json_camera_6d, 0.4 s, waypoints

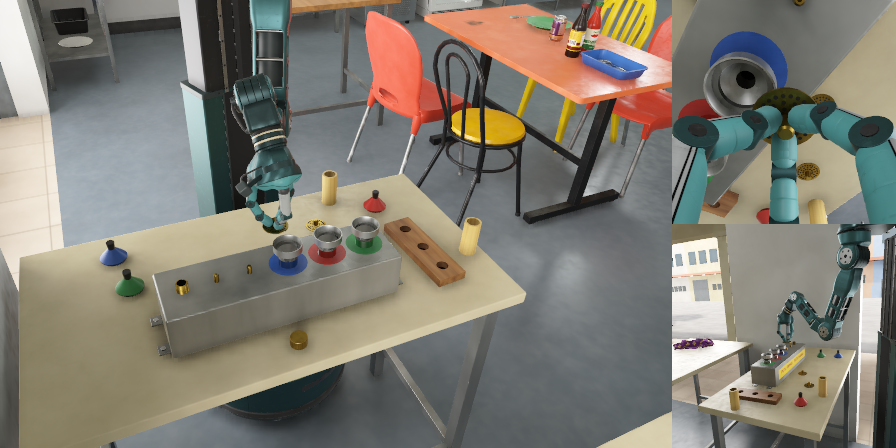R -118 -8 1095, -4 80 59, -51 -53 68, 7, tips 0 -11 151, 11 6 152, -10 6 152. Base. Camera 831, 3 -81 -59
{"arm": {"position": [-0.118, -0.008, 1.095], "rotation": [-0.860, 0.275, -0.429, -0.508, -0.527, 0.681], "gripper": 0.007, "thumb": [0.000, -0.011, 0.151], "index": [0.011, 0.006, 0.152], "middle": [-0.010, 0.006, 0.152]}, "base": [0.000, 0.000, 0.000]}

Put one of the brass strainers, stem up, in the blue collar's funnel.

{"arm": {"position": [-0.093, 0.013, 1.078], "rotation": [-0.860, 0.275, -0.430, -0.509, -0.521, 0.686], "gripper": 0.000, "thumb": [0.000, -0.002, 0.147], "index": [-0.001, 0.000, 0.145], "middle": [0.002, 0.000, 0.145]}, "base": [0.000, 0.000, 0.000]}
